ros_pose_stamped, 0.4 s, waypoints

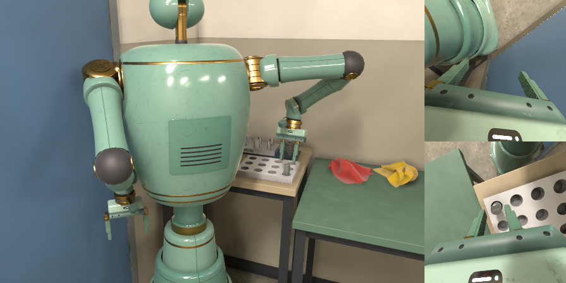R 107 -435 940, -20 21 -96, 72 70 0, 40. L 33 206 775, 0 0 -100, 0 100 0, 110. Base. Camera -1053 256 1448, 90 -29 -31, -31 -95 0
right_pose: {position: {x: 0.1070, y: -0.4347, z: 0.9398}, orientation: {x: -0.386, y: -0.911, z: -0.057, w: 0.136}}
right_gripper: {position: 0.0401}
left_pose: {position: {x: 0.0331, y: 0.2055, z: 0.7746}, orientation: {x: -0.001, y: -1.000, z: 0.000, w: 0.002}}
left_gripper: {position: 0.1100}
base: {forward: 0.0000, left: 0.0000, turn_left: 0.000}

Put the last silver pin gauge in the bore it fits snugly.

right_pose: {position: {x: 0.1052, y: -0.4316, z: 0.8983}, orientation: {x: -0.385, y: -0.911, z: -0.057, w: 0.136}}
left_pose: {position: {x: 0.0334, y: 0.2054, z: 0.7745}, orientation: {x: -0.001, y: -1.000, z: 0.000, w: 0.002}}
